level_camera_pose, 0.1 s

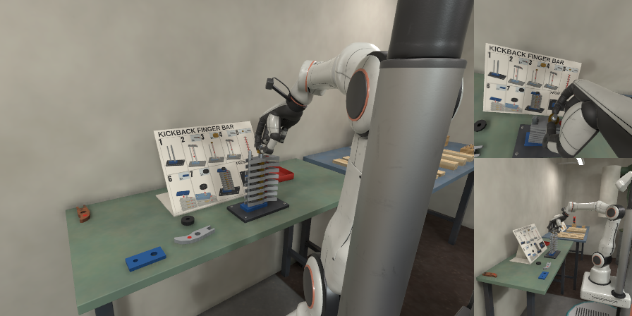R 82 245 833, -30 95 -12, -24 5 97, 10, tips 25 45 155, 25 88 156, 9 64 89, -14 61 79, -31 59 72. Base. Camera 451, 1 30 95, 100 -2 0
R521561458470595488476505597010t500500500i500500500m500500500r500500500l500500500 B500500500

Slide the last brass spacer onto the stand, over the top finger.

R521564458470595488476504597000t500506498i501493497r500501500
